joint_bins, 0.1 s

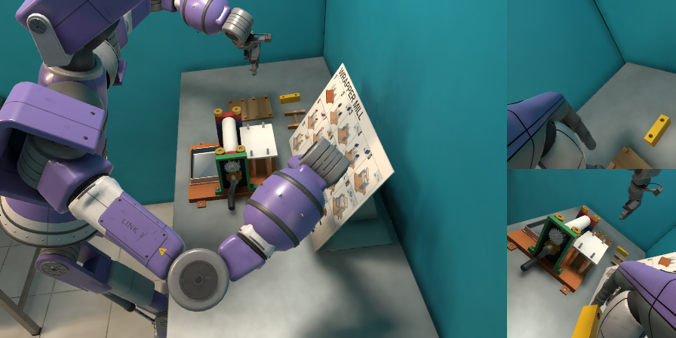R joints 75 39 -48 93 92 -84 -53, 478 -110 168, 0 0 -100, -9 100 0, 49, tips 14 -3 125, 14 76 125, 6 45 62, -10 43 56. L joints 108 77 -99 115 50 -95 115, 430 433 171, 0 0 -100, -27 -96 0, 11, tips 15 -28 124, 15 -65 126, 6 -43 74, -10 -40 66. Torso joints 466. Base. Camera 366 -715 878, 2 70 -71, 99 -9 -7

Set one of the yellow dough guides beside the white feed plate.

128 128 128 129 128 128 129 88 128 128 128 128 128 128 128 128 128 128 128 128 128 129 128 128 128 129 128 30 128 128 128 128 128 128 128 128 128 128 128 128 128 125 131 126
